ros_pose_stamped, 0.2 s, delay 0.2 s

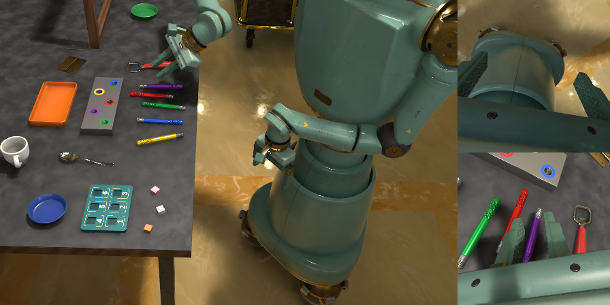R 422 -372 886, 56 -44 -71, -17 -89 42, 26. L 284 -22 665, 0 0 -100, 0 -100 0, 110. Camera 1046 564 1712, -49 -50 -72, -76 65 7
right_pose: {position: {x: 0.4222, y: -0.3723, z: 0.8859}, orientation: {x: 0.923, y: -0.014, z: 0.305, w: 0.232}}
right_gripper: {position: 0.0260}
left_pose: {position: {x: 0.2837, y: -0.0225, z: 0.6649}, orientation: {x: -1.000, y: 0.000, z: 0.000, w: 0.000}}
left_gripper: {position: 0.1100}

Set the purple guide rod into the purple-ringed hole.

right_pose: {position: {x: 0.3891, y: -0.3732, z: 0.8628}, orientation: {x: 0.878, y: -0.285, z: 0.365, w: 0.123}}
left_pose: {position: {x: 0.2837, y: -0.0224, z: 0.6648}, orientation: {x: -1.000, y: 0.000, z: 0.000, w: 0.000}}
